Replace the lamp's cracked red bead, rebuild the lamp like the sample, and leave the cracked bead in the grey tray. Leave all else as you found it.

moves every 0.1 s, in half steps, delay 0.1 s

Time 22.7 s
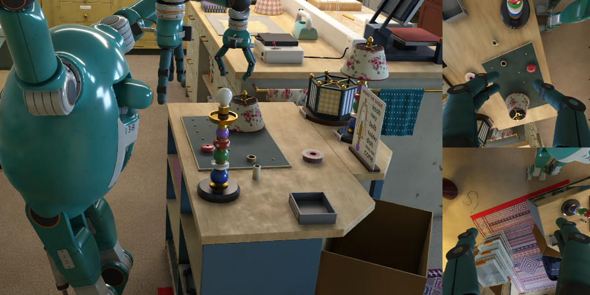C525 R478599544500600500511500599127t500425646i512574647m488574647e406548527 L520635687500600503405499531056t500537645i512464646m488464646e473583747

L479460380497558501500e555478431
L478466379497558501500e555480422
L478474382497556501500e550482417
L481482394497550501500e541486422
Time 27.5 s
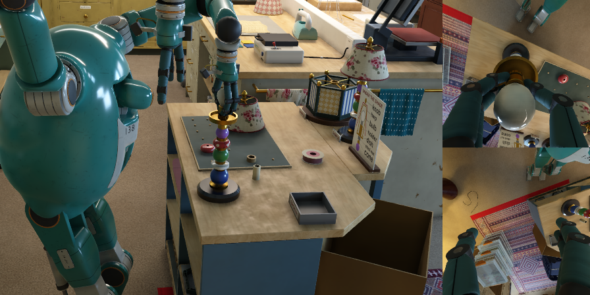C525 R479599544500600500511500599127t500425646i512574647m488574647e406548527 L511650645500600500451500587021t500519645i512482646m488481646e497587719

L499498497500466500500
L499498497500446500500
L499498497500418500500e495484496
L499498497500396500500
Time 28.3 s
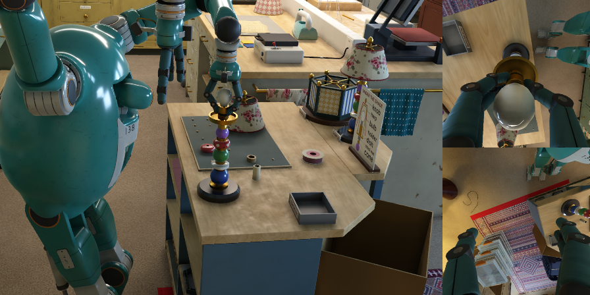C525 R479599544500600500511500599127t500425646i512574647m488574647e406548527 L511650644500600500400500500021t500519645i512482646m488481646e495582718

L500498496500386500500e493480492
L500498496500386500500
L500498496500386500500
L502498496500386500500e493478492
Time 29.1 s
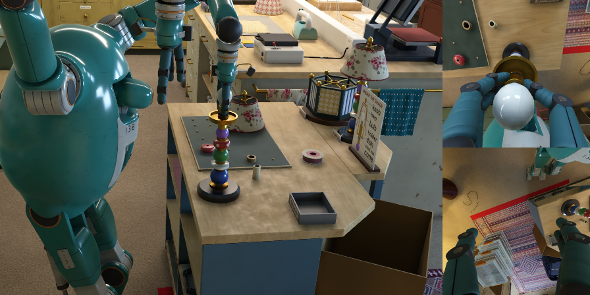C525 R479599544499600500511500599127t500425646i512574647m488574647e406548527 L512650644499600501514501401021t500518644i512481646m488481646e493574714

L501498498500386500500
L501498498500386500500e490476489
L501498498500386500500
L501498498500386500500
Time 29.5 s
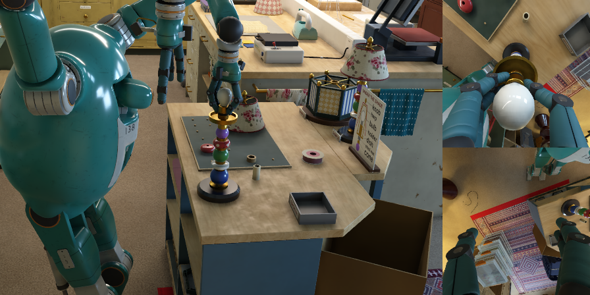C525 R479599544500600500511500599127t500425646i512574647m488574647e406548527 L512650644499600500583501445021t500518644i512481646m488481646e490569712

L501498498500384500500e486472487
L499498497501384498500
L499498497501386498500
L498498499498386499500
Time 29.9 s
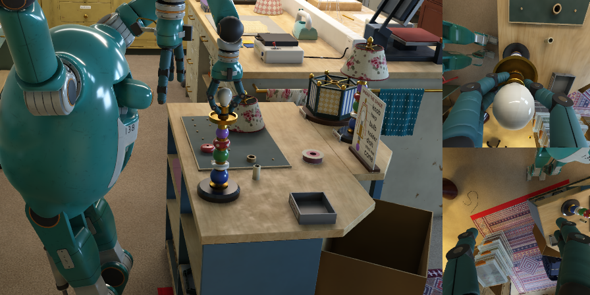C525 R479600544499600500511500599127t500425646i512574647m488574647e406548527 L512650645499600501596501527021t500519644i512481646m488481646e488564710

L498498499500386500500e481468480
L498498499500390500500
L499498497500414500500
L499498497500442500500
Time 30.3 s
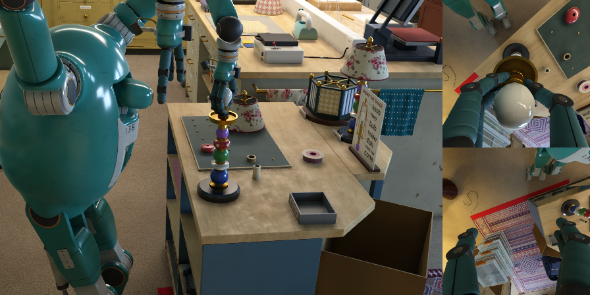C525 R478599544500600500511500599127t500425646i512574647m488574647e406548527 L512650645499600500544500590021t500519644i512481646m488481646e484558706

L499498497500470500500
hold
hold
Lt500478490i500519492m500517493
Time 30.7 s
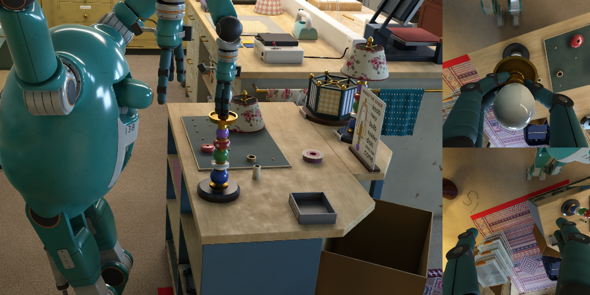C525 R479600544499600500511500599127t500425646i512574647m488574647e406548527 L512650645499600500518500598021t500519644i512482646m488481646e483556705

L500498496500504500500t500492497i500507498m500506498
L500498496500510500500t500501500i500499500m500499500
L501498498500520500500t500501500i500498500m500498500
L500500500500544500500t500502500i500496500m500496500
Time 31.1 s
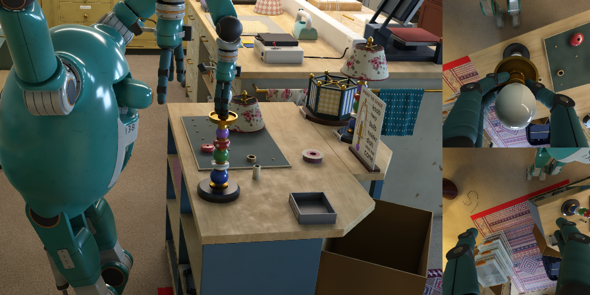C525 R478599544500600500511500599127t500425646i512574647m488574647e406548527 L512649645499600500525500597026t500522645i512480646m488480646e483556705

L500500500500568500500
L500500500500592500500t500501499
L500500500500608500500
L500502500500616500500i500499500e515526516
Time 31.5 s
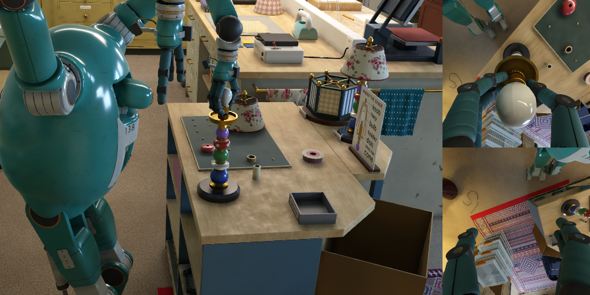C525 R479600544499600500511500599127t500425646i512574647m488574647e406548527 L512649645499600500571501571030t500524645i512478646m488477646e485560708

L500502500500618500500
L500500500500618500500t500501501i500498500m500499500
L498500499500618500500
L500500500498618499500e509520509
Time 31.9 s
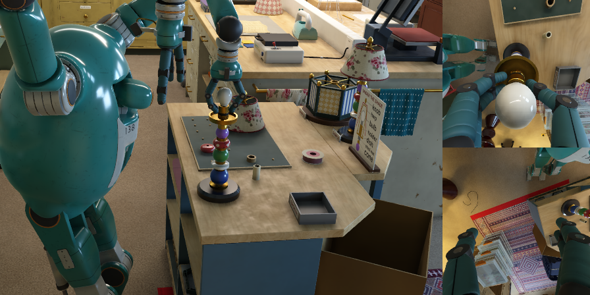C525 R479600544500600500511500599127t500425646i512574647m488574647e406548527 L512649645499600500600501490031t500525645i512476646m488476646e489566711

L500500500500618500500t500501500m500499500
L498500499500618500500t500501500
L498500499500616500500
L500500500500618500500e509522509
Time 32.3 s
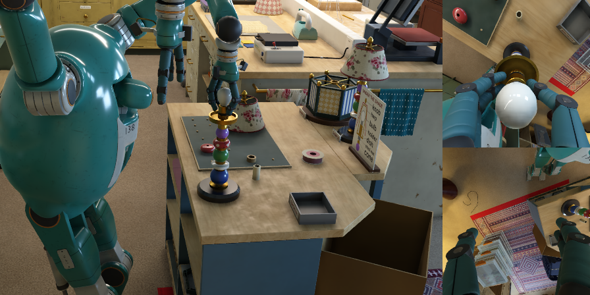C525 R479600544499600500511500599127t500425646i512574647m488574647e406548527 L511649645500600500547500412033t500526645i512476646m488476646e491572714

L500500500500618500500
L500500500500618500500
L498500499500618500500e507518508
L500500500500618500500
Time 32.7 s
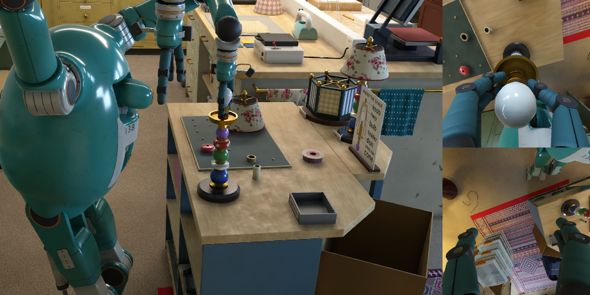C525 R479600544500600500511500599127t500425646i512574647m488574647e406548527 L511649644500600500472500404033t500526645i512475646m488475646e493576716

L499500502499618502500
L499500502499618502500e506518507
L499500502500618500500
L500500500500618500500
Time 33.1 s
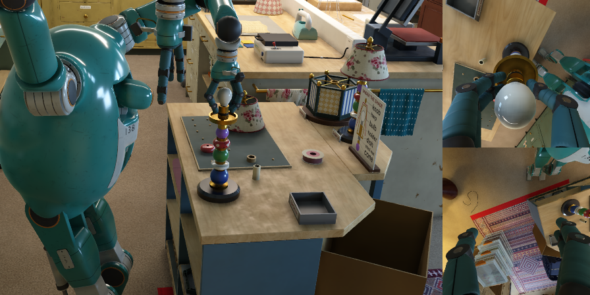C525 R479600544500600500511500599127t500425646i512574647m488574647e406548527 L511649645499600500408500461033t500526645i512475646m488475646e495580717

L500500500500618500500e505518504
L500500500500618500500
L499500502500614500500t500497500i500504500m500503500
L499504502499596502500t500496500m500504500e504512502
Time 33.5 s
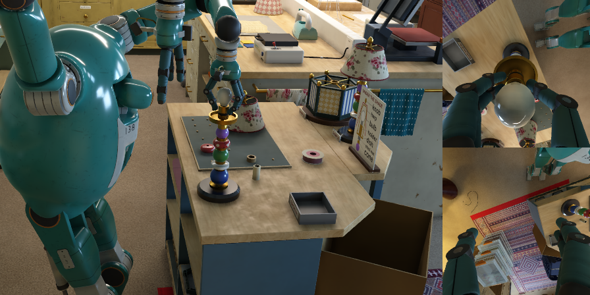C525 R478599544500600500511500599127t500425646i512574647m488574647e406548527 L511649645500600500411500546033t500526645i512476646m488475646e496584718

L502500501500572500500t500496500i500504500
L502498501500540500500t500496500i500505500m500504500
Lt500496500m500504500
L500500500500494500500t500498500i500502500m500501500
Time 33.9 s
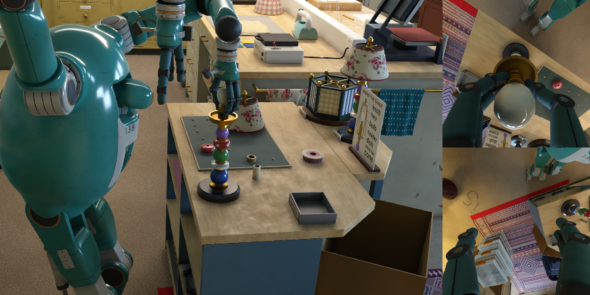C525 R479600544499600500511500599127t500425646i512574647m488574647e406548527 L511649645500600500439500579025t500522645i512479647m488479646e496586719

L500500500500482500500t500491497i500507498m500506498
L498500499500464500500t500485494i500512496m500511496
L500500500500444500500t500483493i500513495m500513496
L500500500500418500500t500482493i500514495m500514496
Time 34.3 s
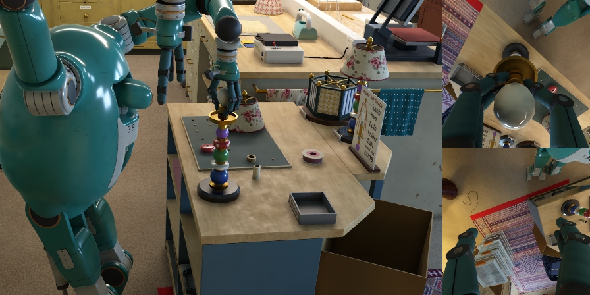C525 R479600544499600500511500599127t500425646i512574647m488574647e406548527 L511649645500600500425500566023t500520645i512481647m488480646e496586719

L500500500500394500500e494480493
L500500500500384500500
L500500500500384500500
L500500500500382500500e494480493
